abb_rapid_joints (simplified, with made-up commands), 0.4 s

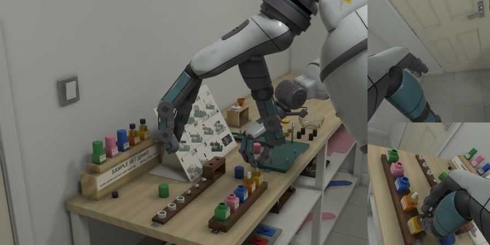R joints 79 103 -62 129 76 -38 20, 539 -460 113, 4 1 -100, 96 27 4, 10, tips 22 42 153, 34 72 154, 9 73 154. L joints 117 55 -35 99 70 -112 29, 698 398 518, 0 0 -100, -100 0 0, 119, tips 21 14 152, 30 -130 154, 6 -130 154. Torso joints 397. Base. Camera 731 994 733, 4 -95 -31, -100 -3 -3
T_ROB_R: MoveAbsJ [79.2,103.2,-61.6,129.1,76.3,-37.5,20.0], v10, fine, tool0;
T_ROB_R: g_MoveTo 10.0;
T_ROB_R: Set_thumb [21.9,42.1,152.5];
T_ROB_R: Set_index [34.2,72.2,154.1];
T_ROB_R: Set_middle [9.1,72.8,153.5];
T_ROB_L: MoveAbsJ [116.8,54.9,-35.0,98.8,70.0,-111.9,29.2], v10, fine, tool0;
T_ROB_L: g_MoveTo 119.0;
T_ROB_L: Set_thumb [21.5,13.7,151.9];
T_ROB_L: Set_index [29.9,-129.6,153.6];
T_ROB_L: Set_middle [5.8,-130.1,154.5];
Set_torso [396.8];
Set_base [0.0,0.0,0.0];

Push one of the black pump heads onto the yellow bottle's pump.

T_ROB_R: MoveAbsJ [77.8,102.1,-63.2,128.2,73.6,-35.7,21.1], v40, fine, tool0;
T_ROB_R: g_MoveTo 0.1;
T_ROB_R: Set_thumb [24.6,62.9,145.3];
T_ROB_R: Set_index [32.0,61.7,150.4];
T_ROB_R: Set_middle [8.3,62.5,149.1];
T_ROB_L: MoveAbsJ [116.9,54.6,-35.2,98.6,69.7,-111.9,29.2], v10, fine, tool0;
